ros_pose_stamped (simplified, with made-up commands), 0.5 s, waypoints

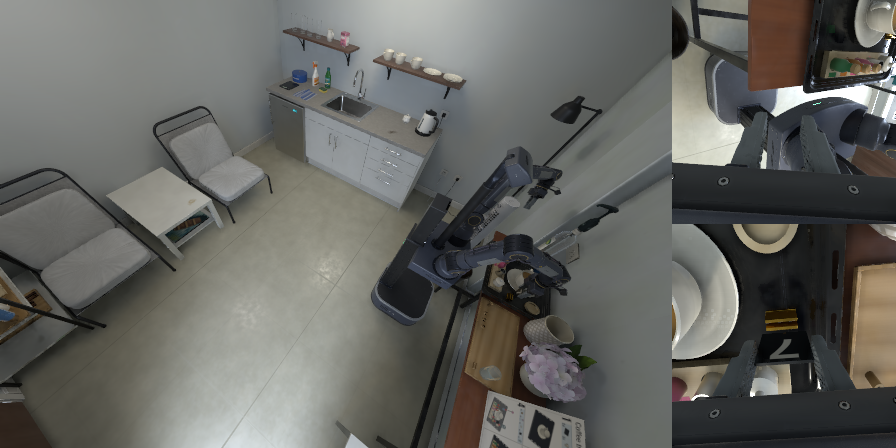R 418 -135 1096, 0 -1 -100, 0 -100 1, 49. L 321 418 1215, 0 -57 -82, 0 -82 57, 31. Base. Camera -259 -1094 2167, -27 55 -79, 83 54 9
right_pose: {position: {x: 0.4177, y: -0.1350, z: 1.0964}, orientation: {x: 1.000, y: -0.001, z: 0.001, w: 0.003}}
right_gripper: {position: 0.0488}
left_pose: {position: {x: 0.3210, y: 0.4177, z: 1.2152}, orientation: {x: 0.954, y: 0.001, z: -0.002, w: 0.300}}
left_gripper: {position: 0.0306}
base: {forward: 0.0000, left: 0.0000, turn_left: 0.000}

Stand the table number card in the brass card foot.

right_pose: {position: {x: 0.4195, y: -0.1315, z: 1.0962}, orientation: {x: 1.000, y: -0.001, z: 0.002, w: 0.001}}
right_gripper: {position: 0.0392}
left_pose: {position: {x: 0.3206, y: 0.4174, z: 1.2155}, orientation: {x: 0.954, y: 0.001, z: -0.002, w: 0.300}}
base: {forward: 0.0000, left: 0.0001, turn_left: 0.000}
